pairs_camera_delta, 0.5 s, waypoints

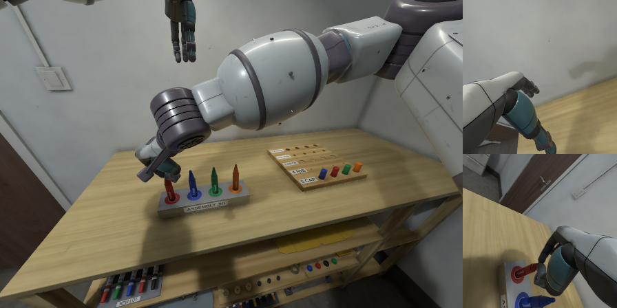R -191 66 458, 3 67 74, -88 -34 34, 0, tips 24 45 132, 28 67 135, 9 56 79. L -136 -299 468, 0 86 52, 41 47 -78, 119, tips 22 14 152, 30 -130 154, 6 -130 154. Base. Camera 1262, 0 -86 -51

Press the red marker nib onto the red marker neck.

R: position x=+1 y=+5 z=+4 rotation rx=-0.3 ry=-0.3 rz=-0.4 grip=+1 thumb thumb_x=+3 thumb_y=+14 thumb_z=-7 index index_x=+3 index_y=-14 index_z=-8 middle middle_x=+0 middle_y=+0 middle_z=+0 | L: position x=-1 y=+1 z=+2 | base forward=+0 left=+0 turn_left=+0.0
